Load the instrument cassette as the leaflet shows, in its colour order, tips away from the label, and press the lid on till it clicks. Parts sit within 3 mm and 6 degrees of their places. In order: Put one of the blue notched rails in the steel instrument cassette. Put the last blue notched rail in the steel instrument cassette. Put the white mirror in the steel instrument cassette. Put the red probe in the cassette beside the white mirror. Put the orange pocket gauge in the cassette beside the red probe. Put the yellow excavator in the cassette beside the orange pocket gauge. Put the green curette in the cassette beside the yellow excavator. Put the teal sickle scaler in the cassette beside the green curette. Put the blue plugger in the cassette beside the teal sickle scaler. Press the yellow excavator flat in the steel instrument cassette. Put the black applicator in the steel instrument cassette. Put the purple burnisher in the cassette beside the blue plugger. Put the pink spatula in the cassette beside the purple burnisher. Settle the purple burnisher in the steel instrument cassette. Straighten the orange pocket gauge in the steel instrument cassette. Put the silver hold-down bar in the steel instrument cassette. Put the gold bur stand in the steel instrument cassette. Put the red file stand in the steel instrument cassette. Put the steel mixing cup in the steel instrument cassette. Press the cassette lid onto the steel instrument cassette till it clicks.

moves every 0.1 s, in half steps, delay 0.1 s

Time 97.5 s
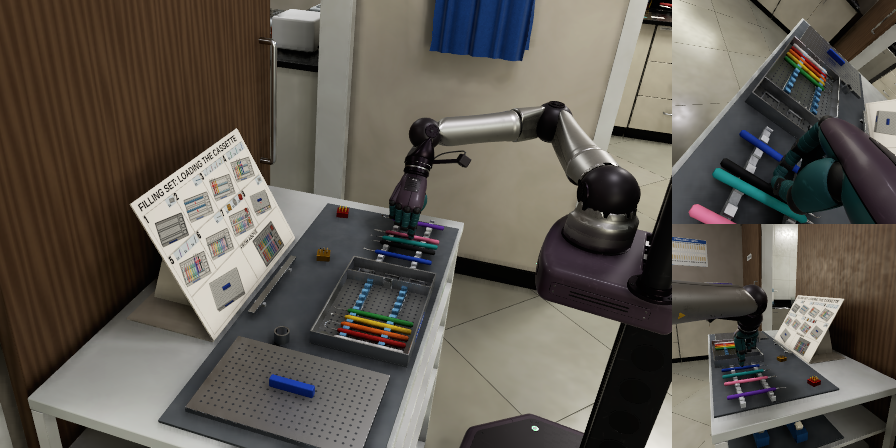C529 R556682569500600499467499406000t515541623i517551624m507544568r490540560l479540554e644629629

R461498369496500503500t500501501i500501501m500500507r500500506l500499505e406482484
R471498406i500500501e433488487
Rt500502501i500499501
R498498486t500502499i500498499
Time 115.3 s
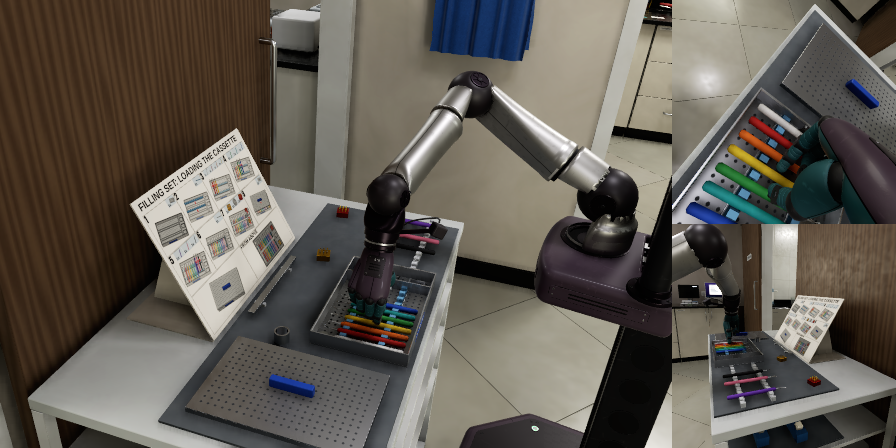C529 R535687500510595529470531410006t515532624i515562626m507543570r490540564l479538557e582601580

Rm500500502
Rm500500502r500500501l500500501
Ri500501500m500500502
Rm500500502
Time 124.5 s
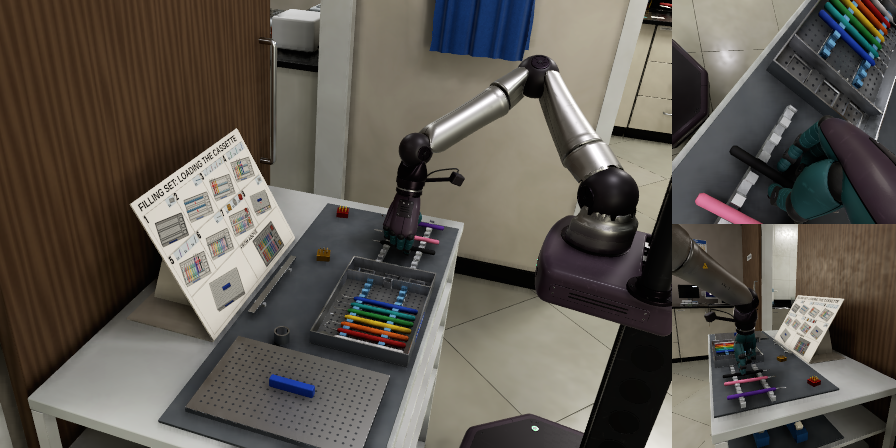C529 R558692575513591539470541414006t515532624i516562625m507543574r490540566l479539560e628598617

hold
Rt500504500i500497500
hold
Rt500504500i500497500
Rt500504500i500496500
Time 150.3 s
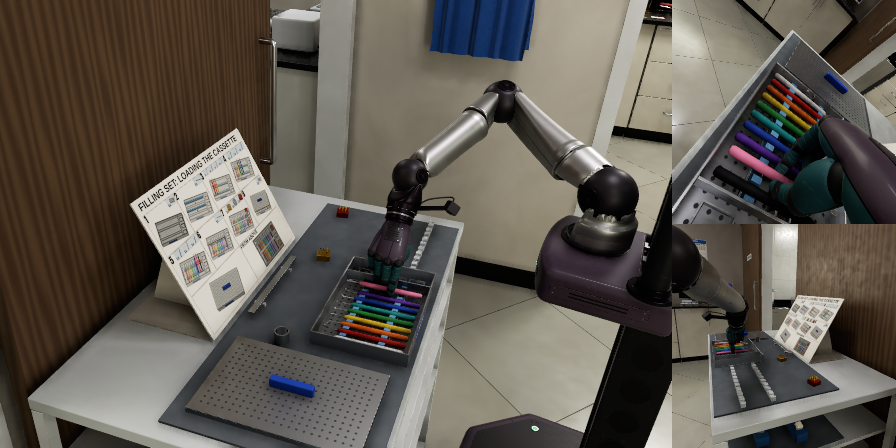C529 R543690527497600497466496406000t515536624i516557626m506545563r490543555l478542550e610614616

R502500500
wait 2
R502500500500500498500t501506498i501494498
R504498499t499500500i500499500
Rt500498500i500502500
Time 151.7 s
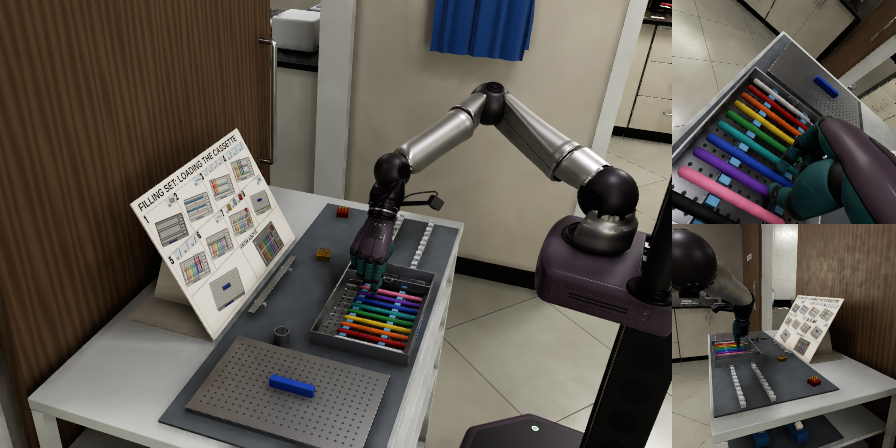C529 R531684519500600499468499405005t515532624i516561626m506544568r490541560l478540554e598614608

R459512473m500501504r500500503
R481514487m500500502r500500502l500500504
R493508495m500500502r500500502l500500502
Ri500499500m500500502r500500502l501500501
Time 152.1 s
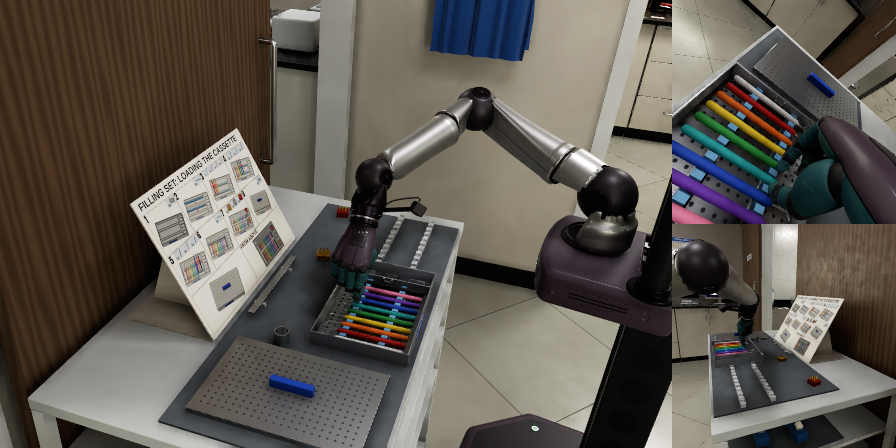C529 R525686516500600500468500405004t515533624i516561626m506544572r490541564l478539559e592615603

Rm500500502r500500502
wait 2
R499500520506500499500t500502499i500497499
R497500541510500496500t501507498i501493498m500500499r500500499l500500499
R492502560515500495500t500502500i500498500m500500501r500499500l500499500
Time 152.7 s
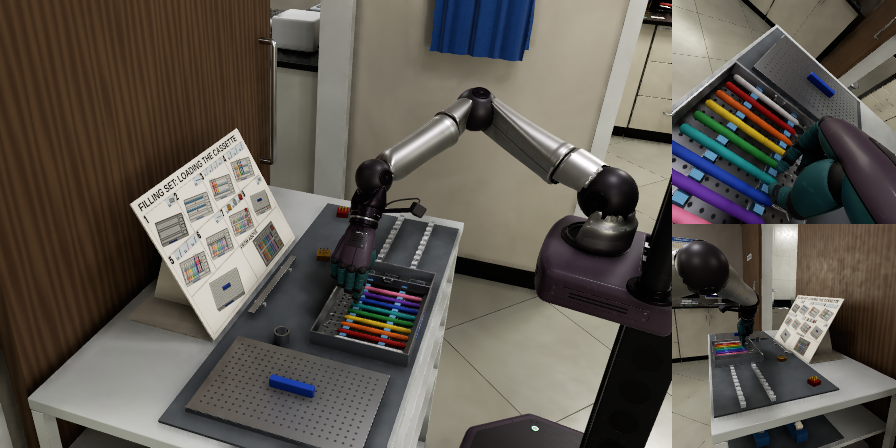C529 R525686517500600502468502405002t515534624i516559625m506543574r490541566l479539559e593614603

R491506565515500495500t500504499i500496499m500500499r500500499l500500499
R494516548511500496500t500506498i501493498m500500497r500500497l500500497
R499524529t500499500i500499500m499500500r500500501l500500501e499516504
R502526510t500501500i500498500m499500500r499500500l501500500
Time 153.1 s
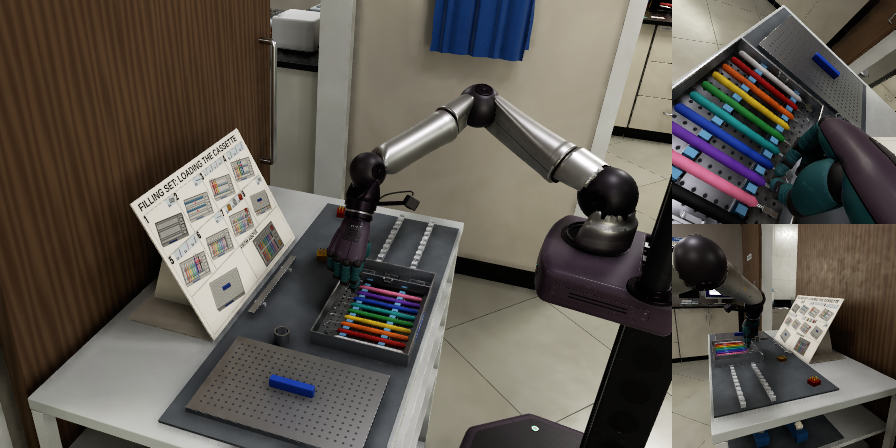C529 R523688527503600509468510406000t515540622i517552624m506544572r490540563l479539557e594614604

R502520502t500495502i499505502m500500502r500500502l500500502
R502512500t500497501r500500501l500500501
hold
Rm500500501
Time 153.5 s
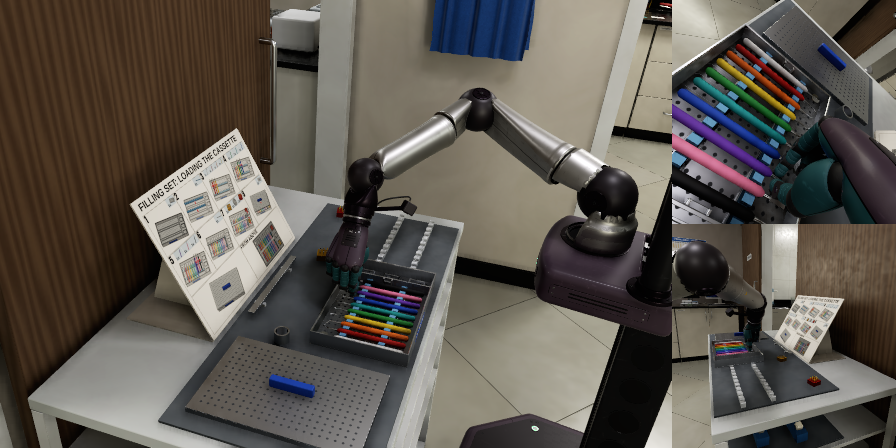C529 R523691527503599510469510406000t515536624i516557626m506543574r490540566l479539559e593616604

hold
hold
Rt500504501i501494500
hold
Rt500504500i501494499
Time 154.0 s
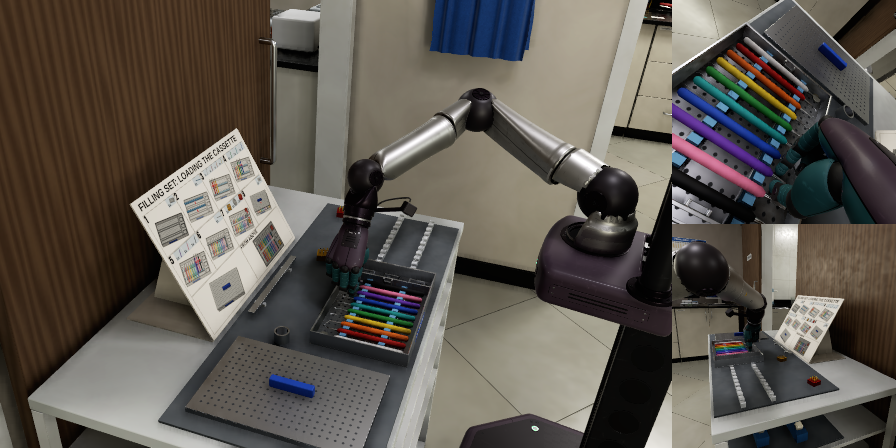C529 R523691527503599510469510406000t515537625i516555626m506543574r490540566l479539560e593616604

Rt500504499
Rt500506498i501493498m500500499r500500499l500500499
Rt500507498i501492498m500500497r500500497l501500497
R502498502496500501500
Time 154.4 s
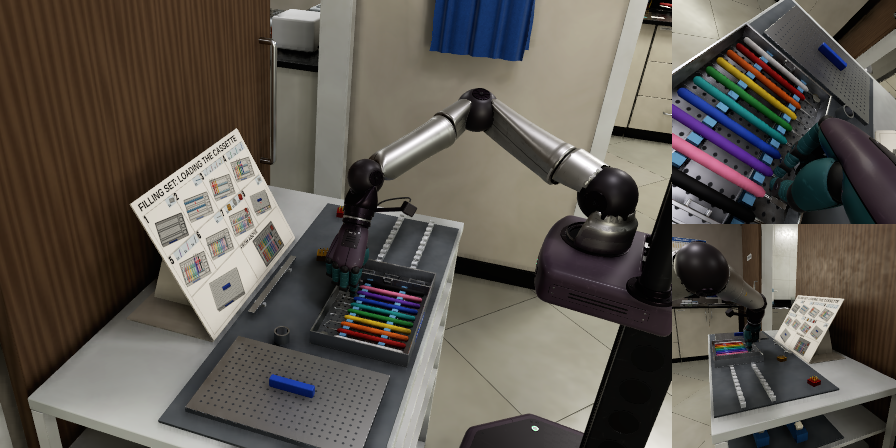C529 R523691527503599510469510406000t515539625i517553626m506543574r490540565l478539559e593616604

R503498504490500504500m500500497r500500497
R505498505483502507500m500500497r500500497l500500498
R505498507479502508500m500500497
R505500507477500508500
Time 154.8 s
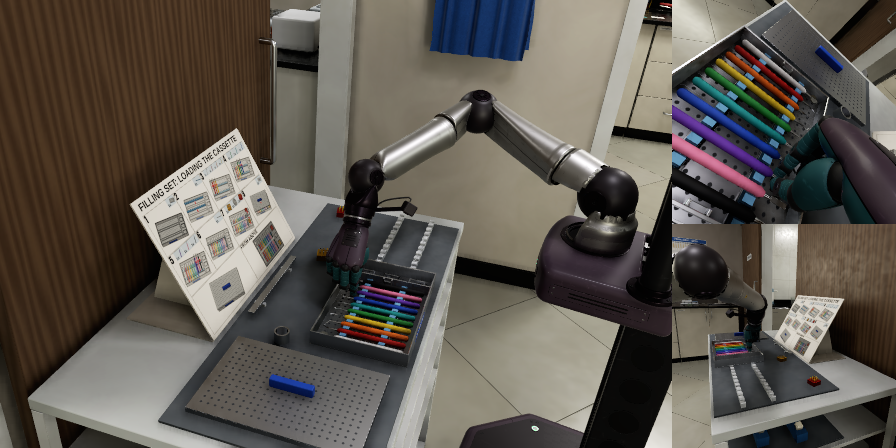C529 R523691528501600503468504405000t515539625i516552626m506544570r490540561l479539556e596620608

R503500508477500508500t501506498m500500497r500501498l500501498
R503498504481500507500
R503498504
hold
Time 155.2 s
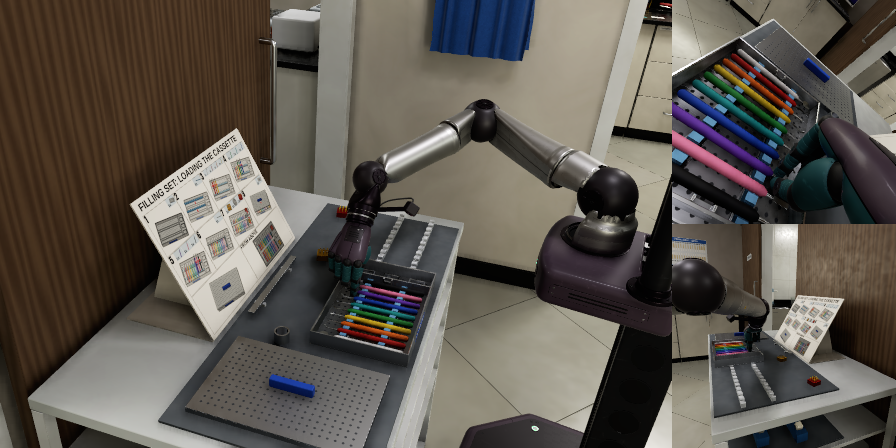C529 R523691528497600491468490406000t515539625i516552626m506544567r490541559l479540554e600626612

hold
hold
Rt500503499i500496499
Rt500501500i500501500
R502498500t500498500i500502500
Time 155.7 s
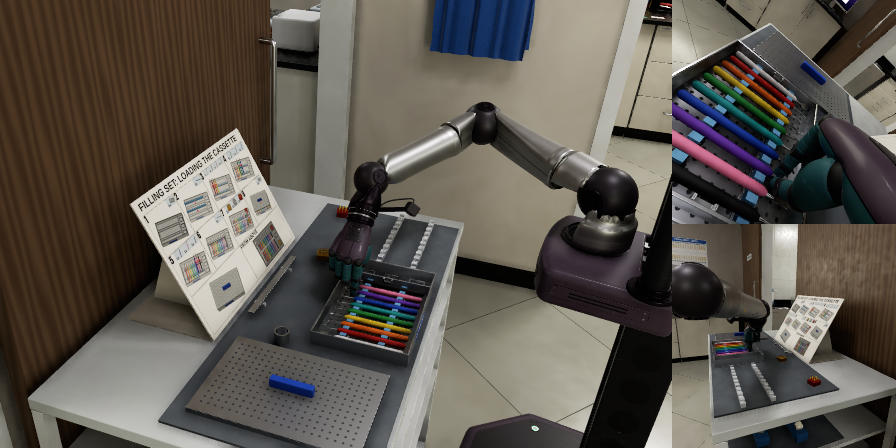C529 R523691528496599490468489406000t515539625i516553626m506544566r490541559l479540554e600627613

Rt500496500i499504500
Rt500496500i499506501
Ri499506501
Rt501500500i499507500
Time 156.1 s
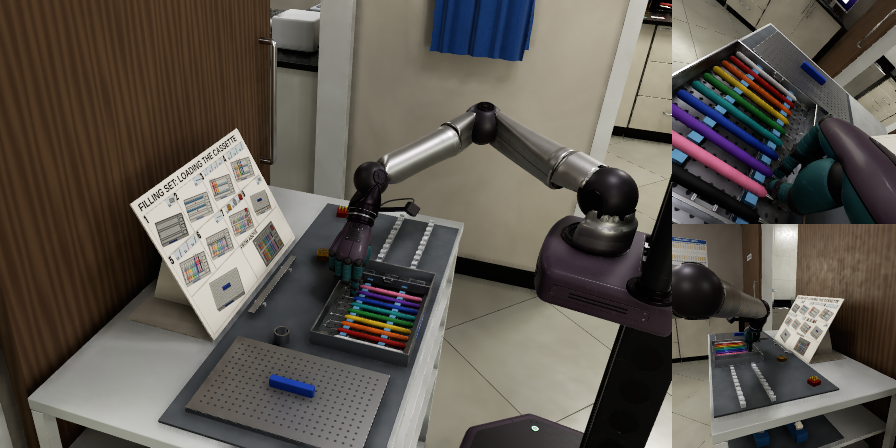C529 R523691528496599490468489406000t515535625i516553626m506544566r490541559l479540554e600627612

Ri499505500
Ri500502499
hold
Rt499500500
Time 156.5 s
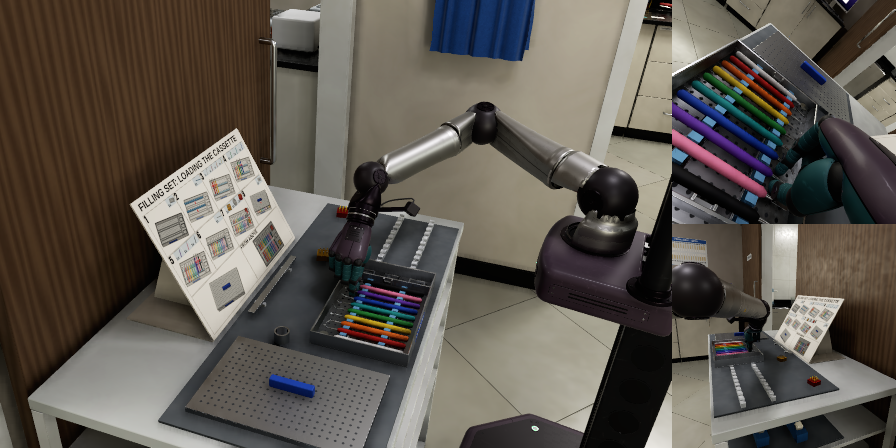C529 R523691528496599490468489406000t515536625i516557626m506544566r490541559l479540554e600627612

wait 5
R504490497504500499500
R505478495508500497500
R507468483513500496500i499502500m500500502r500500501l500500501
R509466470517500493500i500501500m500501503r500500502l500499502
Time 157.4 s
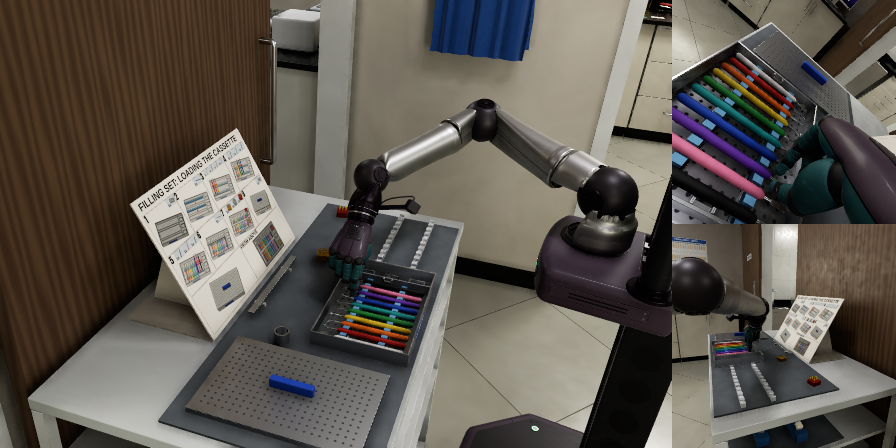C529 R524689527498600494468493406000t515536625i516557626m506544567r490541559l478540554e599622611

R508474452513498496500m500501504l501498503
R506486442m500501503r500500502l501499503e468474465
R507496446m500500502r500500502e473488472
R505500457m500500502r500500502l500500502e478496479
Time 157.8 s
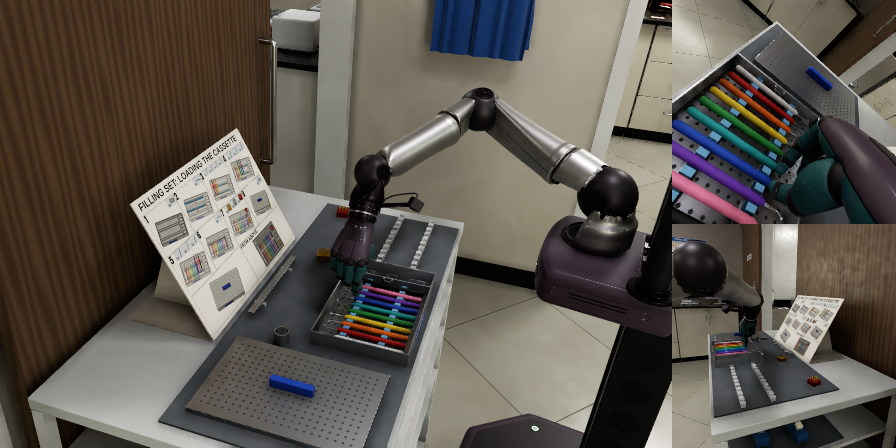C529 R525686519500600500469500405001t515536625i516558626m506545571r490541562l479539557e594616605

R504498475m500500502r500500502e488498488
R504498487m500500502r500500502
Rr500500502l500501501
Rm500499501
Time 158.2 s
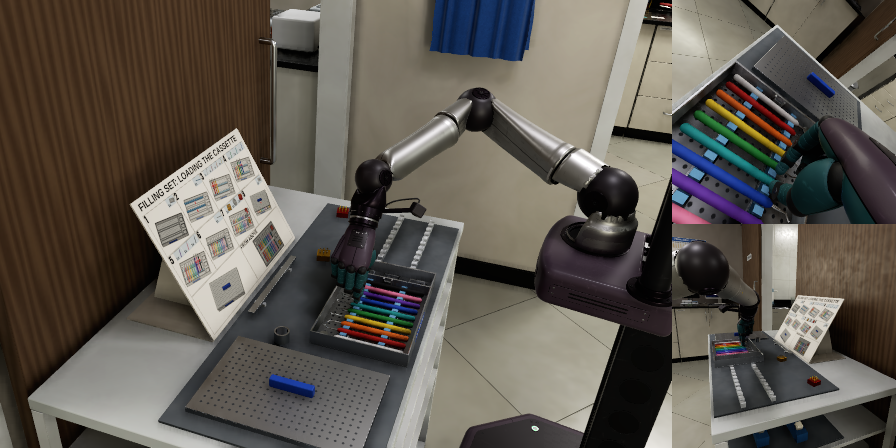C529 R525686515500600500468500405001t515536625i516558626m506544573r490541565l479539559e592615603

Rm500499501r500500501
Rl500500501
R497498492504500499500
R486498478508500497500
R473498460513500496500
R462498446517502495500
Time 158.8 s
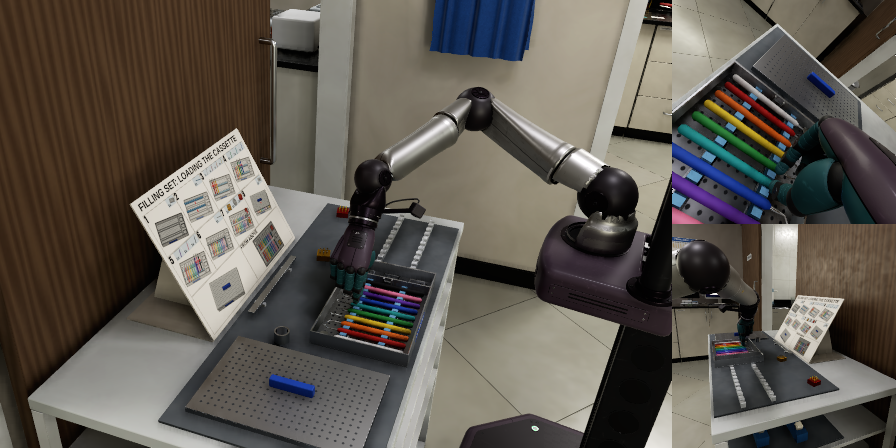C529 R523686514501600502468503405000t515536625i516558626m506543574r490541566l478539560e589614599

R457498439521502494500
R456498437521502494500e436488403
R464508447517502495500
R476520468511500496500
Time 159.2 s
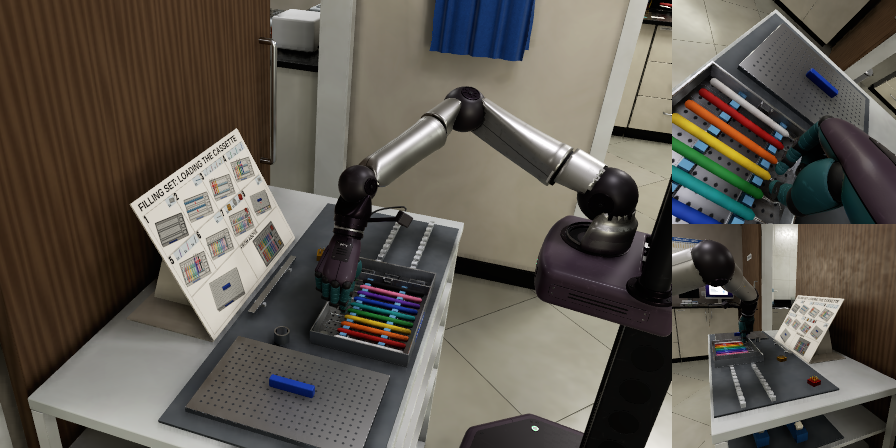C529 R516686504505599514468515406000t515536625i516558626m506543574r490541566l478539560e579611583

R490528488
R500526498
R504520501
hold
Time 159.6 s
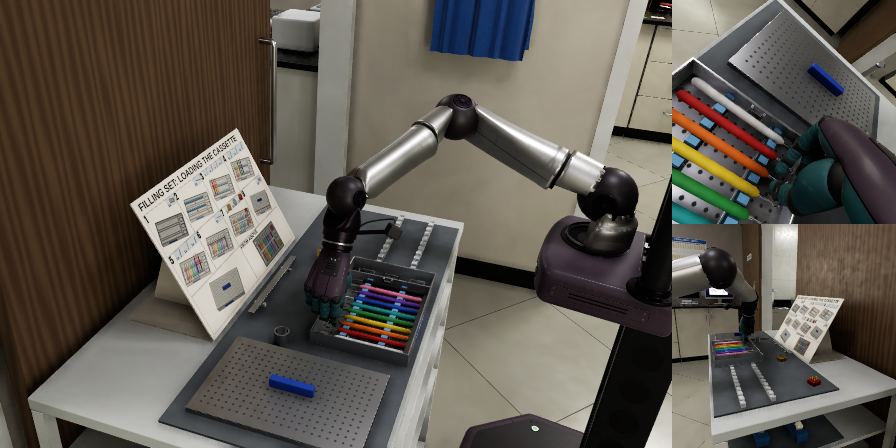C529 R514690501507598518468519407000t515536625i516558626m506543574r490541566l478539560e576613580

R502504502
hold
R502498502
hold
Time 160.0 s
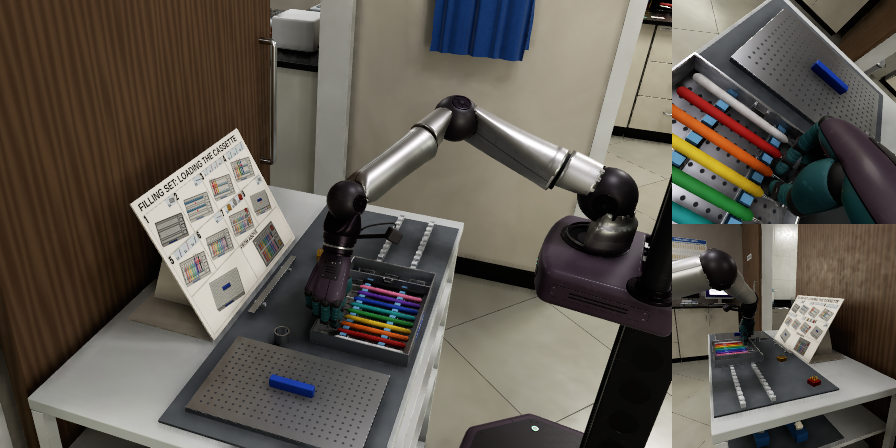C529 R514691501506598518468519407000t515536625i516558626m506543574r490541566l478539560e576613580

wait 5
Rt500506500i500495500
hold
Rt500506500i500494500
Rt501503499i501496499
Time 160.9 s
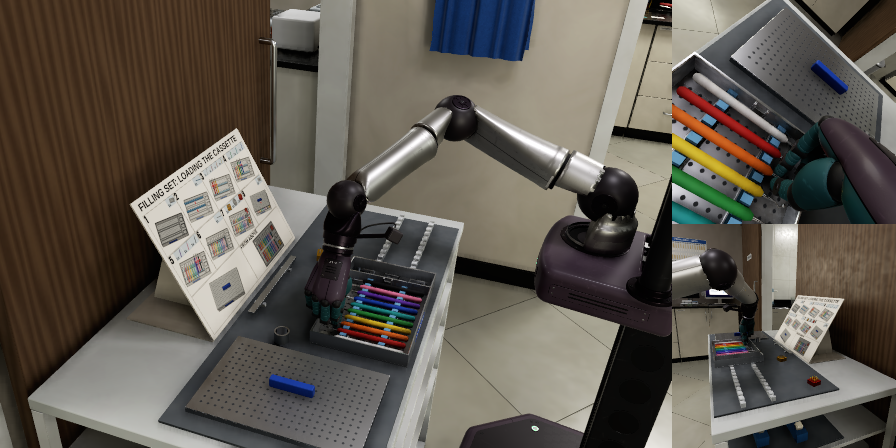C529 R514691501506598518468519407000t515540625i516555626m506543574r490541566l478539560e576613580

Rt501506497i501493497m500500497r500500498l501500498
R502498502r500500497l501500497
Rt500508498i501493498m500500497
R502498500502502500500m500500497r499500497l500500497
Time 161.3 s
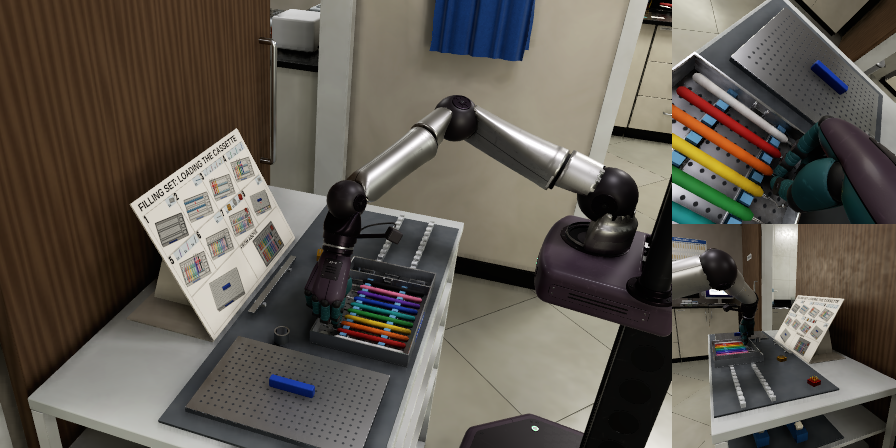C529 R514691501506598518468519407000t515540624i516554625m506544571r491541563l479539557e576613580

Rm500500497r499500497
hold
R502498502496500503500m500500497r500501498l500501498
R505498503489500506500
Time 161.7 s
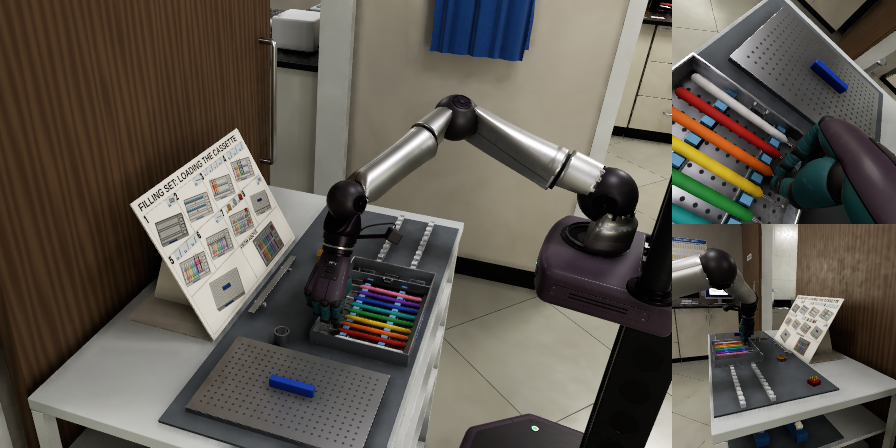C529 R514691501506598518468519407000t515540625i516553626m506544568r490541560l479539555e576613580

R505498505479500508500
R505498507471500509500
R506498509466500512500
R506498509464500512500
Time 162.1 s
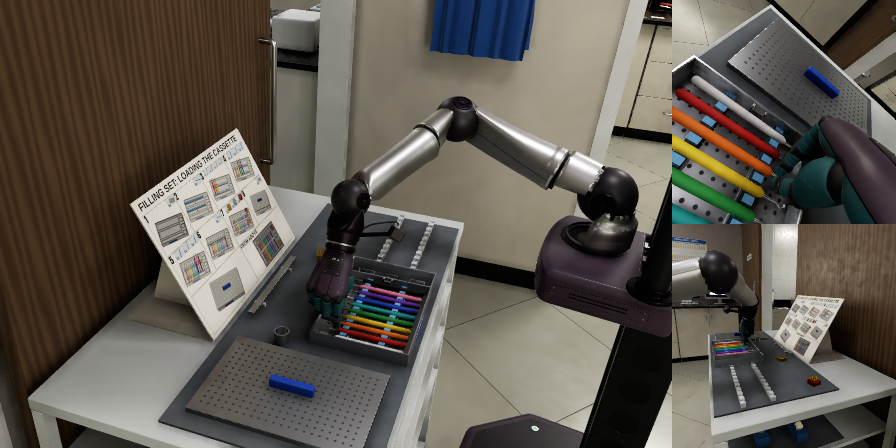C529 R514691501501600504467504406000t515541625i516554626m506544566r490541559l478540554e579617588

R506498509464500514500
R503498508468500512500
R503498506475500510500
R503498504485500505500
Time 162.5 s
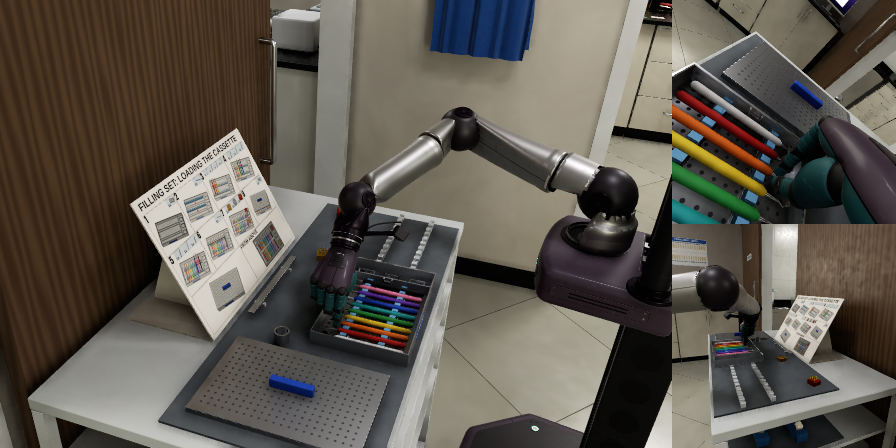C529 R514691502494599485468484407000t515541625i516554626m506544566r490541559l478540554e584627598

hold
hold
hold
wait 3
R502500500
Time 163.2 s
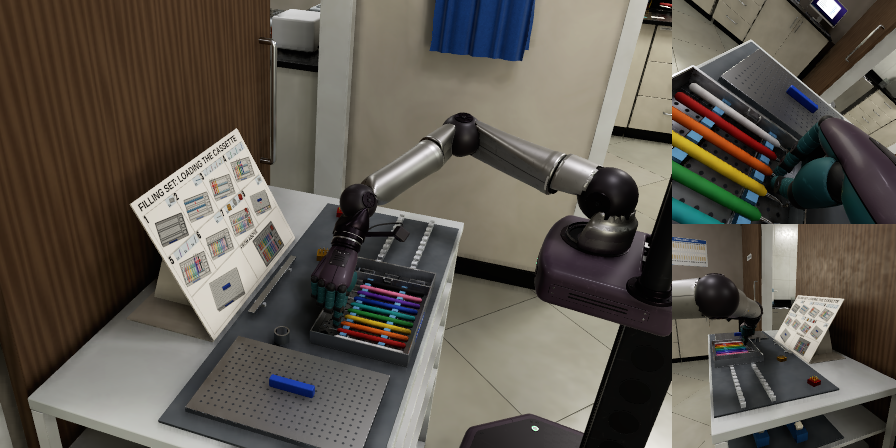C529 R514691502494598482468481407000t515541625i516554626m506544566r490541559l478540554e585630599

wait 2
Rt501503499i501496499
Rt500501500i500499500
Rt500498500i500502500
Rt500496500i499505500
Rt500495500i499505500
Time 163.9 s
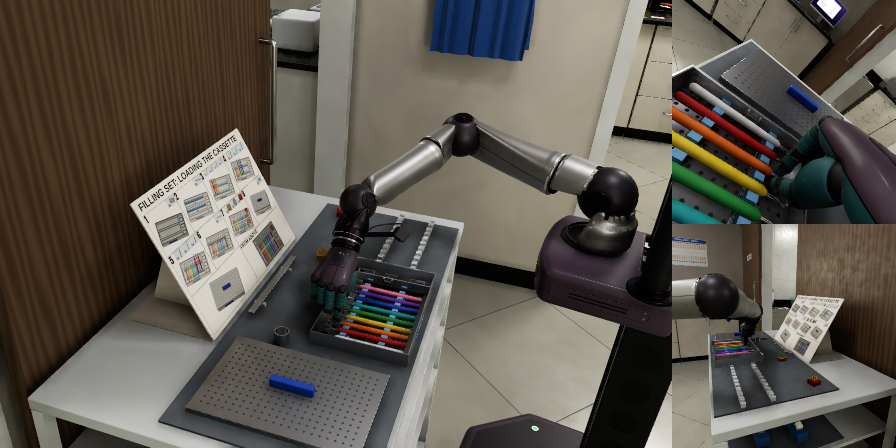C529 R514691502494598482468481407000t515538625i516554626m506544566r490541559l478540554e585630599

Ri499506500
Rt500498500i499505500m500500501r500500501l500500501
Rt500500499i499504499m500500504r500500502l500500502
hold
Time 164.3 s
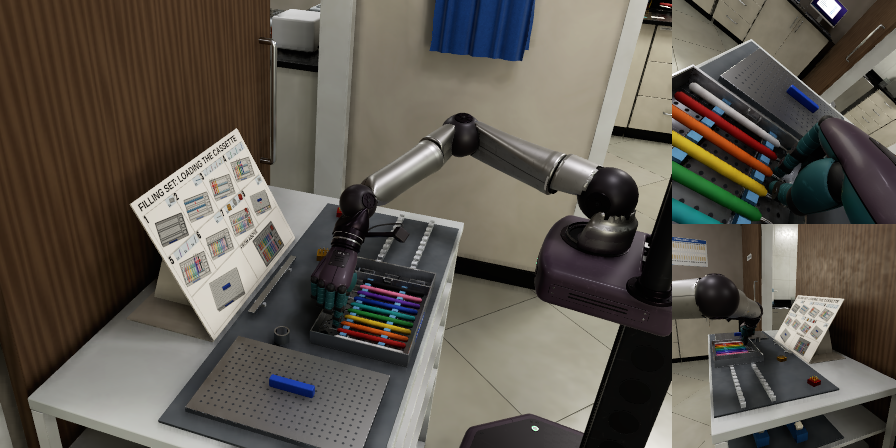C529 R514691502494598482468481407000t515535625i516556627m506543568r490541560l478540555e585630599

Ri500502499m500500503r500500502l500500502
Rm500500502r500500502l501499503
Rm500500502r500500502
Rm500500502r500500502l501499502
R502498502m500500502r500500502
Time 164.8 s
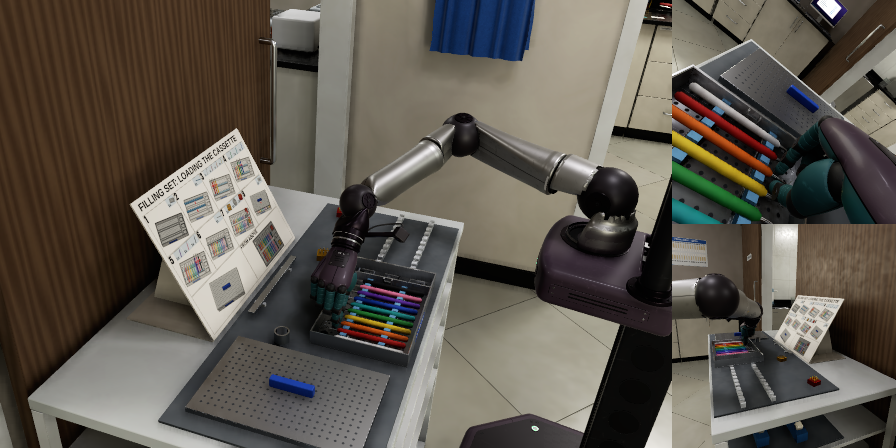C529 R514691502494598482468481407000t515535624i516558626m506543573r490541564l479539559e585630599

Rm500500502l500500501
Rr500499501
R504498501504500499500r500499501e497498496
R504496499510500498500
R502494498517500495500r500500501
R501494496525500492500
